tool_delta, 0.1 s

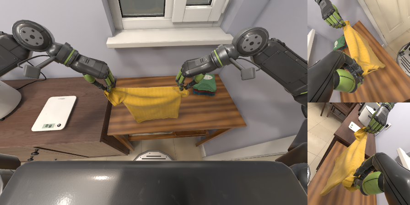R 126 331 284, -12 99 1, -99 -12 6, 0, tips 16 43 123, 21 57 125, 4 54 124, -12 51 122, -27 53 109. L -197 332 279, 0 100 1, -100 0 -4, 0, tips 15 -44 122, 21 -57 126, 4 -52 124, -12 -51 122, -27 -53 109. Base. Head 0 57. Camera 597, 0 84 54, 100 0 0

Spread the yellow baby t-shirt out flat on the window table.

R500500500t500508497i500492497m500498499r500500500l500500500 L500500500500500500501t501492497i499509497m500500500r500499500l500500500 B500500500
